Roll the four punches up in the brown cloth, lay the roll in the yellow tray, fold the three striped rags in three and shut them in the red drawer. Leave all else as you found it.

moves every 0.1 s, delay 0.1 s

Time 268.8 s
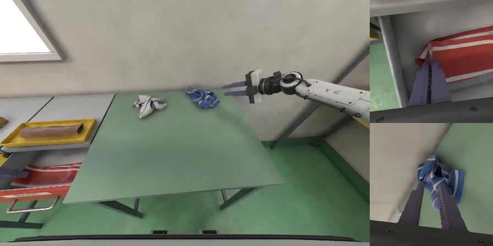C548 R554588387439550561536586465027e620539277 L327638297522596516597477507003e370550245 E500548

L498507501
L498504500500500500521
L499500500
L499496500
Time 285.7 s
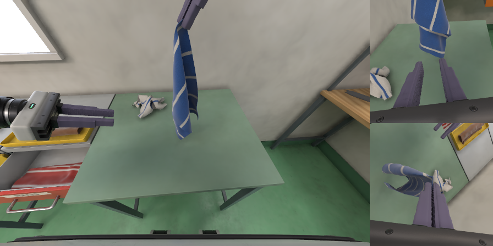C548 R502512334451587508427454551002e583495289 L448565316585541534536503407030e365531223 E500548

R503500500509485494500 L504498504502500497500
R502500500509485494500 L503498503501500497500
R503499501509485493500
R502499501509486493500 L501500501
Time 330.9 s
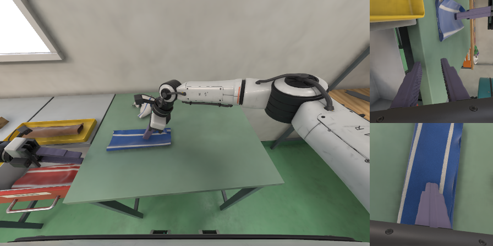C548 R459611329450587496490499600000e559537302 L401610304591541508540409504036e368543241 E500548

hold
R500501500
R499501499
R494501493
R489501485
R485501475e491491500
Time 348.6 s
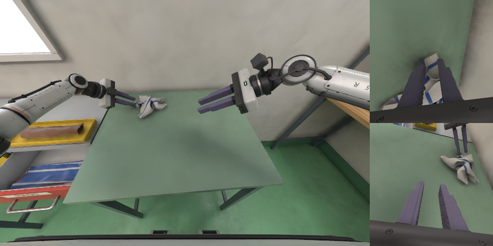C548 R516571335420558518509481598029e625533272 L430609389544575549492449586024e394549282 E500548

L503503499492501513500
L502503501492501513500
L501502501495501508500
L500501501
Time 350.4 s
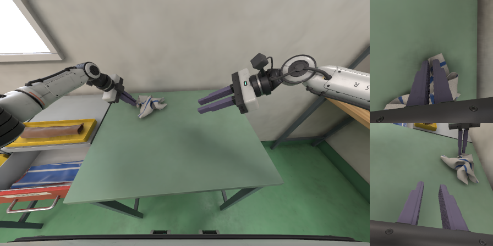C548 R516571335420558518509481598029e625533272 L431610388530588538503459591007e401545288 E500548

L500502497
hold
L500501498
L500501498
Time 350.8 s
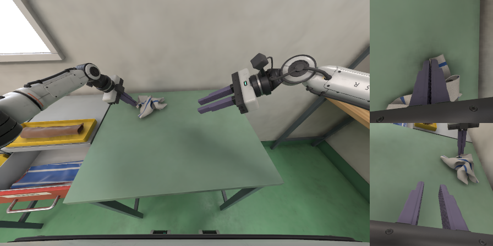C548 R516571335420558518509481598029e625533272 L431611387529588538503459591002e399545287 E500548

hold
L500501499
hold
hold
L502484498502505502500
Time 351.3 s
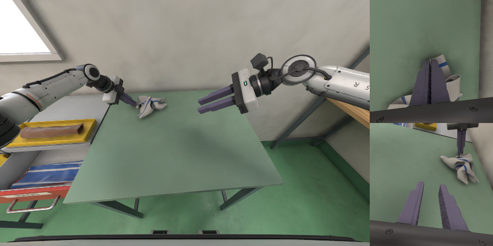C548 R516571335420558518509481598029e625533272 L431611387529587539503459591002e399545287 E500548

L503468496504510505500
L504464496504512505500e493482497
L505471495504513505500e494484497
L506475496504514505500
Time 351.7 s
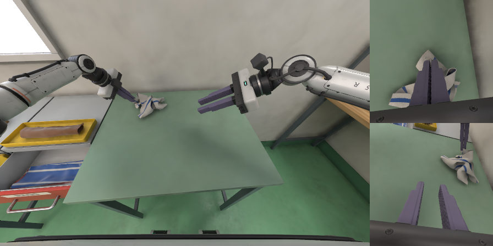C548 R516571335420557518509481598029e625533272 L433599385530587539519455587002e395539286 E500548

L505476496504514505500
L506477496505515504500
L507479496506515504500
L507481495505515504500
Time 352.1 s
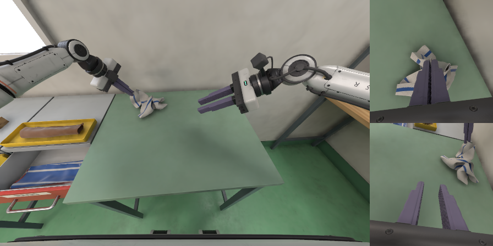C548 R516570335420558518509481598029e625533272 L435589383532586539540451577002e394535284 E500548

L507481495505515504500
L506480495506515504500
L506479494506516504500
L507478493507516503500
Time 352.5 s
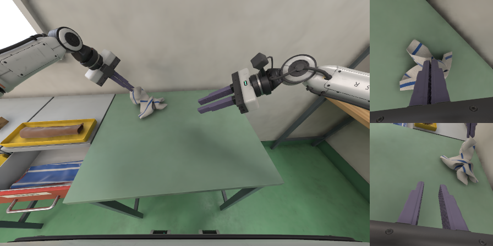C548 R516570335420558518509481598029e625533272 L438580381535585539560448560002e393533283 E500548

L508478493507515503500
L508478492507515504500
L508478491507516504500e495491494
L508478490508516503500
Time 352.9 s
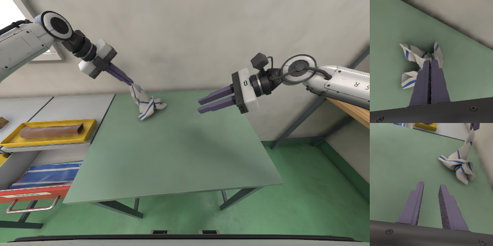C548 R516570335420558518509481598029e625533272 L442570378540583539575446538002e390530281 E500548

L508478490508516503500
L508478489508516503500
L509478489509516503500
L508478488509516503500
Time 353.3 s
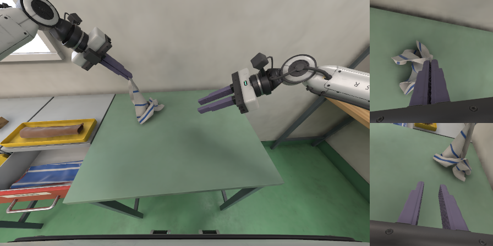C548 R516570335420558518509481598029e625533272 L445560373545580539584447511002e388528279 E500548

L508478488509516503500
L509478488509516502500
L509478487509516502500
L508478487509516502500
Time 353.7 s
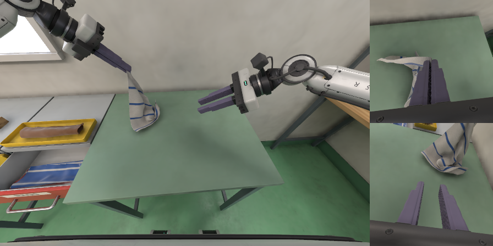C548 R516570335420558518509481598029e625533272 L449550367552576539585451483002e386527277 E500548

L508478487509516501500
L508478486509515501500
L509478486510515501500
L509478486510516501500e498495497
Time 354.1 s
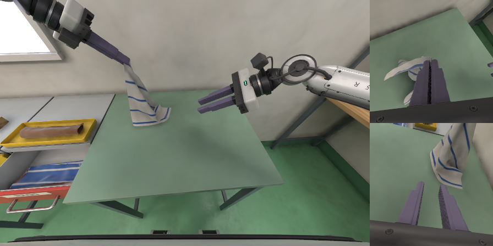C548 R516570335420558518509481598029e625533272 L453540361559572537579457456002e385526276 E500548

L509479485510516501500
L508479485510515501500
L508479485510514501500
L508481486510514500500
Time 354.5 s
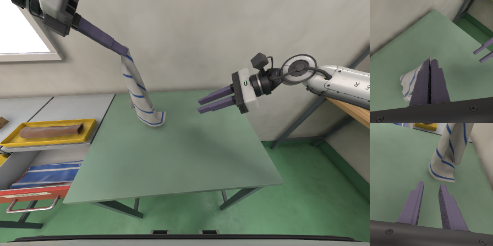C548 R516570335420558518509481598029e625533272 L456531355566568533567468433002e384525275 E500548

L508482486510514500500
L507483486510513500500
L507483485510513500500
L506484486511512500500
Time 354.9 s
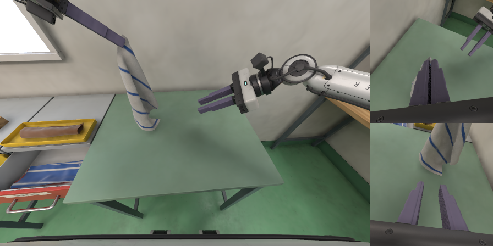C548 R516570335420558518509481598029e625533272 L460523348572563529551480416002e384525274 E500548

L506484487511512500500
L506485486510512500500
L507486486510511500500
L506487487511511500500e498498497
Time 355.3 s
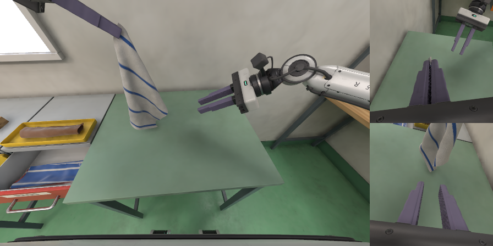C548 R516570335420558518509481598029e625533272 L462516342577559525535495406002e384525274 E500548

L505487487511511500500
L505488487510510500500
L505489488509509500500
L503494493506506500500
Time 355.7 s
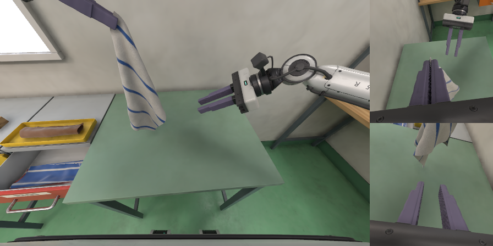C548 R516570335420558518509481598029e625533272 L465510336580555522520511403002e383524273 E500548

hold
hold
hold
hold
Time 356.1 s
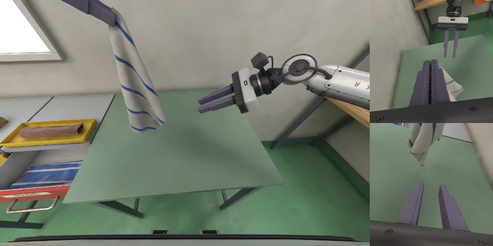C548 R516570335420558518509481598029e625533272 L465509335581554521516515402002e383524273 E500548

hold
hold
hold
hold
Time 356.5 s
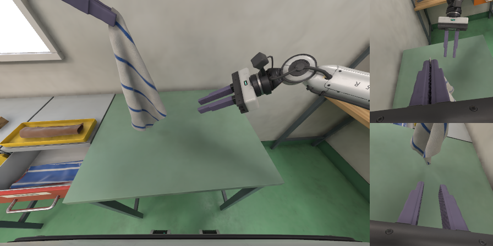C548 R516570335420558518509481598029e625533272 L465509335581554521516514402002e383524273 E500548

hold
hold
hold
hold
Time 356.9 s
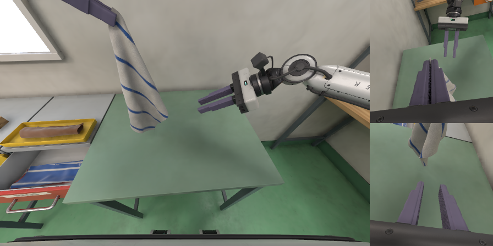C548 R516570335420558518509481598029e625533272 L465509335581554521516514402002e383524273 E500548

hold
hold
hold
hold
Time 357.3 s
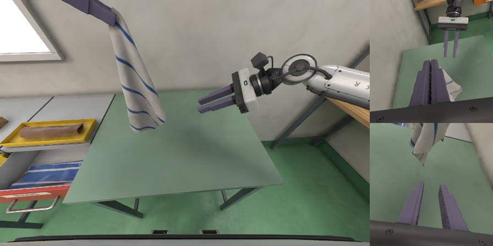C548 R516570335420558518509481598029e625533272 L465509335581554521516514402002e383524273 E500548

hold
hold
hold
hold
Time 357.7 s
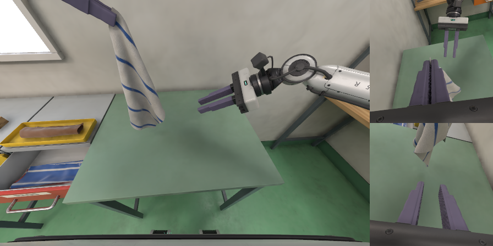C548 R516570335420558518509481598029e625533272 L465509335581554521516514402002e383524273 E500548

hold
hold
hold
hold
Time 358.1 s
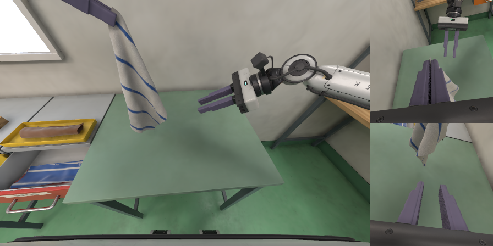C548 R516570335420558518509481598029e625533272 L465509335581554521516514402002e383524273 E500548

hold
hold
hold
hold
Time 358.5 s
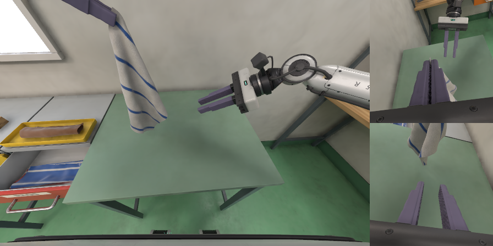C548 R516570335420558518509481598029e625533272 L465509335581554521516514402002e383524273 E500548

hold
hold
hold
hold
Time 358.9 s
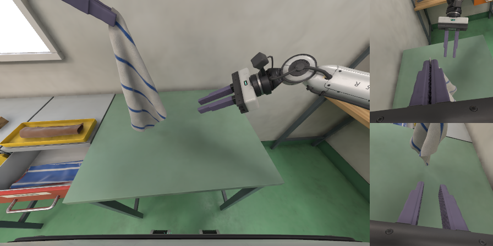C548 R516570335420558518509481598029e625533272 L465509335581554521516514402002e383524273 E500548

hold
hold
hold
hold
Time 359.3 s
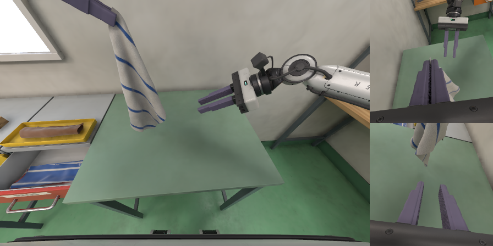C548 R516570335420558518509481598029e625533272 L465509335581554521516514402002e383524273 E500548

hold
hold
hold
hold
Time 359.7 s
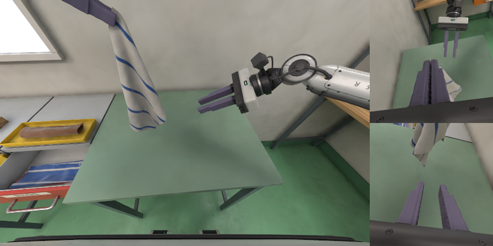C548 R516570335420558518509481598029e625533272 L465509335581554521516514402002e383524273 E500548

hold
hold
hold
hold
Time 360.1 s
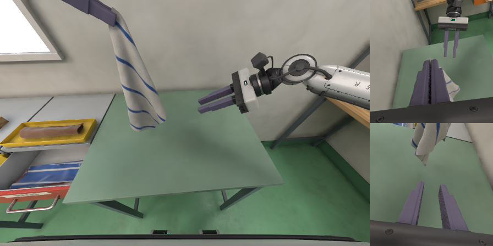C548 R516570335420558518509481598029e625533272 L465509335581554521516514402002e383524273 E500548

hold
hold
hold
hold
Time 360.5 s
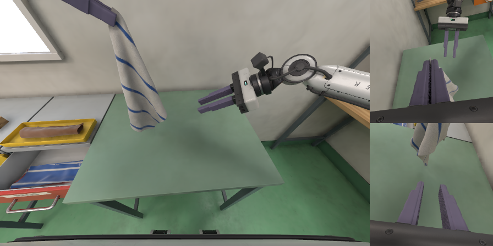C548 R516570335420558518509481598029e625533272 L465509335581554521516514402002e383524273 E500548

hold
hold
hold
hold
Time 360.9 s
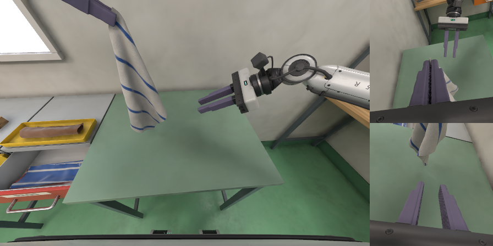C548 R516570335420558518509481598029e625533272 L465509335581554521516514402002e383524273 E500548

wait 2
R501500500 L501499499
R503500499500498501500 L504499496501503501500
R506499498500496501500 L507499493502507501500
R507499499499495501500 L508499492502508501500
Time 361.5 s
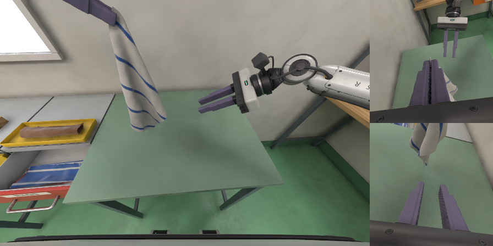C548 R517570334419557517507481598029e625534271 L466509334581555519513516402002e384524274 E500548

R507498498499494502500 L508500491502509502500
R507498497499494502500 L509499490502509502500
R508499498499495501500 L509499490502509501500
R507499497499494501500 L509499490502509501500
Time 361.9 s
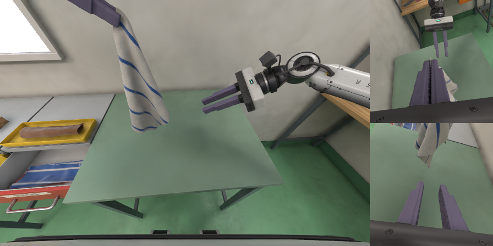C548 R520569334417555509499483599029e625535271 L470509330582556510499519402002e387523277 E500548

R507499497499494502500 L509500490502509501500
R507498498499494502500 L510500490502510501500
R508498497499494501500 L511500489502510501500
R507498497499493501500 L510500489502510501500
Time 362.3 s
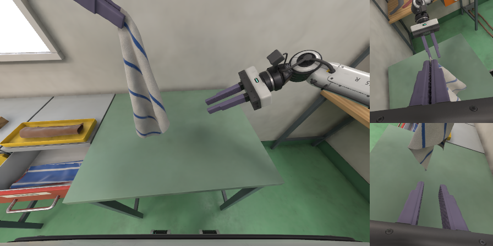C548 R523569332415553501491484598029e625537272 L474509326582557500484522404002e391523281 E500548

R507498497499493501500 L510499489503510501500
R506499496499494501500 L511499489503510501500
R506499496499494501500 L511500489502510501500e509495507
R507498496499493501500 L511500489502511501500
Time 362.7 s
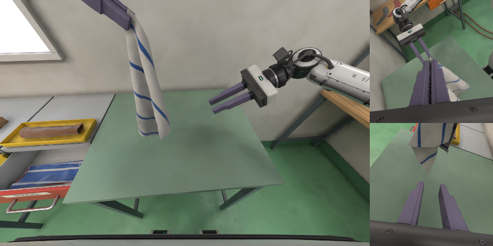C548 R526568331415552491481485597029e623538273 L479508321580559490470525408002e395522284 E500548

R507498497499493502500 L511500489503511500500
R506499496499494502500 L511500489503510500500
R506498496499494501500 L511500488503510500500
R506498496498493501500 L511499488503510500500
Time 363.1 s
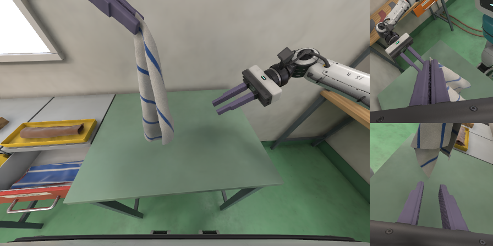C548 R529568329415549482472486595029e622539275 L484509316577560479455529415002e400521288 E500548

R505498496498493501500 L511500489502511500500
R505499495498493501500 L511500489502511500500
R506498495499493501500 L512500489503510500500
R505498495499494500500 L512500488503510500500
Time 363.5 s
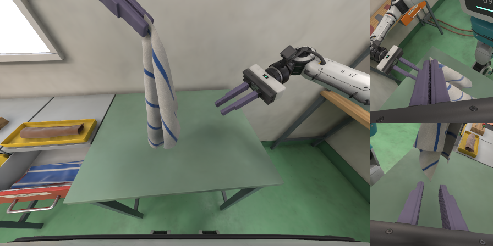C548 R532567327417547472462488592029e619539278 L489509310573561469442532425002e406521291 E500548

R505498495498494500500 L511500489502510499500
R505499495498493501500 L511501489502510499500
R504499495498493501500 L511501489503510500500e513496505
R505498495498494501500 L511500489503510499500e513495505
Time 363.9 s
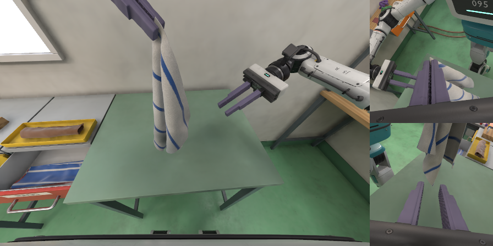C548 R534566325419546462453490588029e616540281 L494509306568562461431535436002e412520294 E500548

R505498495498494500500 L511500489502510499500e513497505
R504499495498494500500 L511500490502510499500
R503499495498494500500 L511500490503509499500
R504499495498494501500 L511500489502509499500
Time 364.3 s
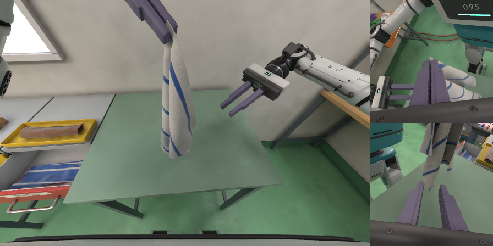C548 R536565323423544454445492583029e613540284 L499509301562563453423538449002e418519296 E500548

R504498495499494501500 L510500489502509499500
R503499495498494500500 L510501491502509499500
R503499495498495500500 L510501491502508499500
R502499495498495500500 L510500491502508499500
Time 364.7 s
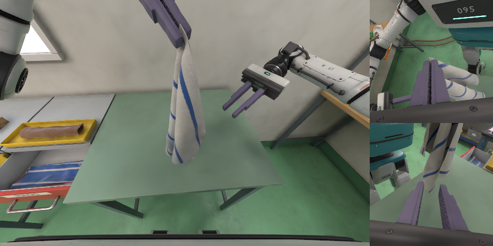C548 R538565321427542446438494579029e610540286 L504509296556564447417541461002e424518298 E500548

R502499495499495500500 L508500491502508499500
R502499497499497500500 L505500495501505499500
hold
hold
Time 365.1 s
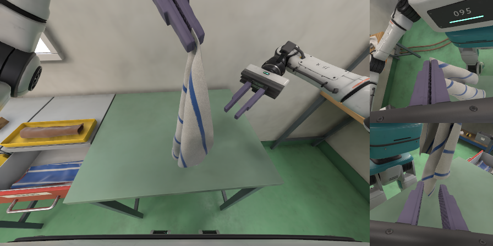C548 R539564319430541441434495575029e608540287 L507509294552564444415543470002e428518299 E500548

hold
hold
hold
hold
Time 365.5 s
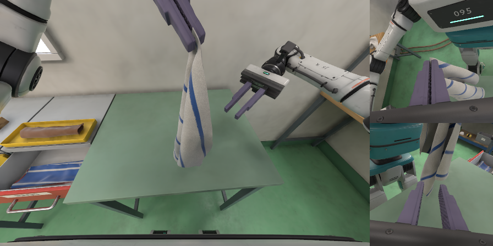C548 R539564319430541441434495575029e608540287 L507509294552564444415543470002e428518299 E500548

hold
hold
hold
hold
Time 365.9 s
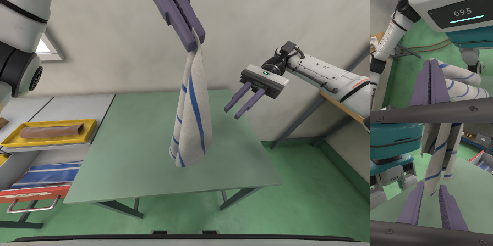C548 R539564319430541441434495575029e608540287 L507509294552564444415543470002e428518299 E500548

hold
hold
hold
hold
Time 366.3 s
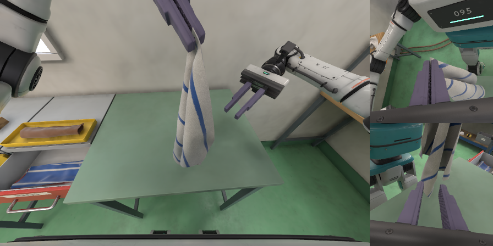C548 R539564319430541441434495575029e608540287 L507509294552564444415543470002e428518299 E500548

hold
hold
hold
hold
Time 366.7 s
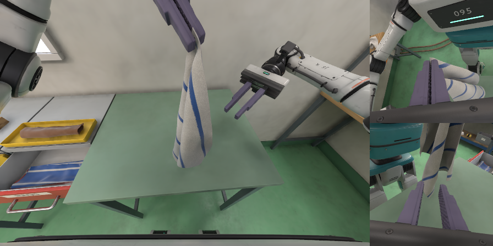C548 R539564319430541441434495575029e608540287 L507509294552564444415543470002e428518299 E500548

hold
hold
hold
hold
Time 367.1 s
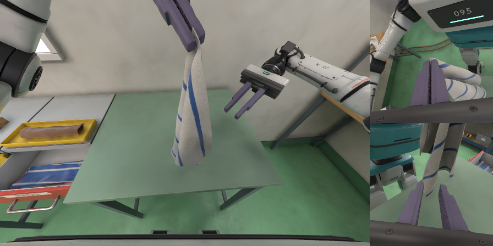C548 R539564319430541441434495575029e608540287 L507509294552564444415543470002e428518299 E500548

hold
hold
hold
hold
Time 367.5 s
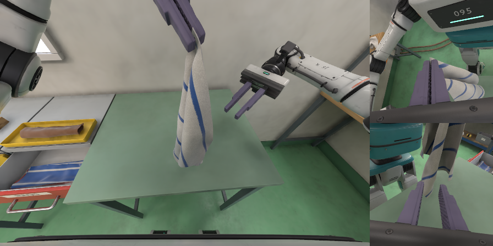C548 R539564319430541441434495575029e608540287 L507509294552564444415543470002e428518299 E500548

hold
hold
hold
hold
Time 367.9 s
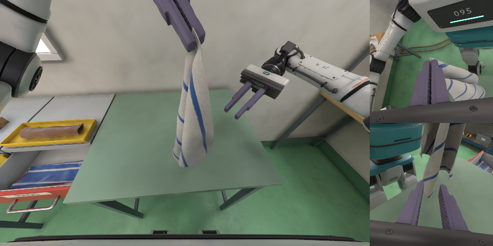C548 R539564319430541441434495575029e608540287 L507509294552564444415543470002e428518299 E500548

hold
hold
hold
hold
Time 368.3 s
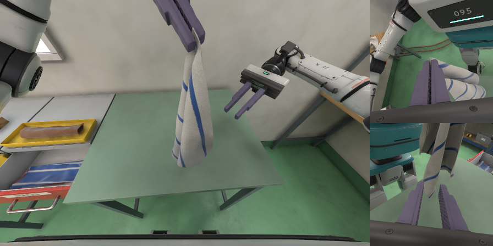C548 R539564319430541441434495575029e608540287 L507509294552564444415543470002e428518299 E500548

hold
hold
hold
hold
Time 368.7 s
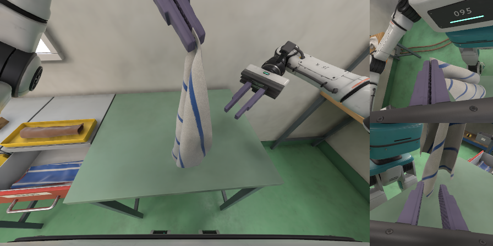C548 R539564319430541441434495575029e608540287 L507509294552564444415543470002e428518299 E500548

hold
hold
hold
hold
